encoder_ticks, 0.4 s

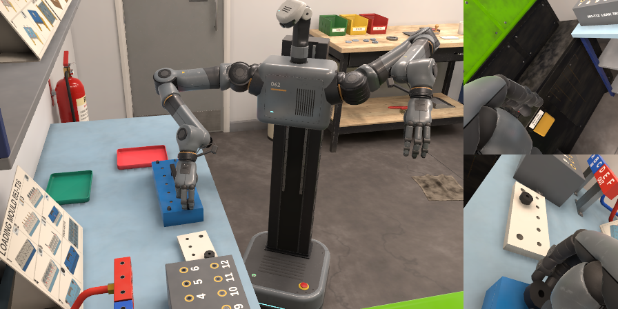R joints 40 83 -61 123 44 -47 55, 559 -253 75, 0 -1 -100, 98 20 0, 31, tips 17 23 123, 26 70 125, 6 70 125, -13 42 59. L joints 62 142 -51 138 112 -49 28, 424 404 331, -1 0 -100, -100 -7 1, 96, tips 17 13 122, 29 -106 123, 6 -107 125, -18 -107 121. Torso joints 641. Base. Camera 1756 255 928, -85 -26 -46, -30 96 1
2506,2995,1358,3445,2550,1518,2679,31,17,23,123,26,70,125,6,70,125,-13,42,59,2751,3665,1469,3616,3321,1485,2365,96,17,13,122,29,-106,123,6,-107,125,-18,-107,121,641,0,0,2048

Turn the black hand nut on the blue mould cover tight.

2635,3019,1299,3351,3072,1635,1955,31,17,23,123,26,71,125,6,71,125,-13,40,65,2752,3664,1471,3615,3323,1482,2365,96,17,13,122,29,-106,123,6,-107,125,-18,-107,121,640,0,0,2048
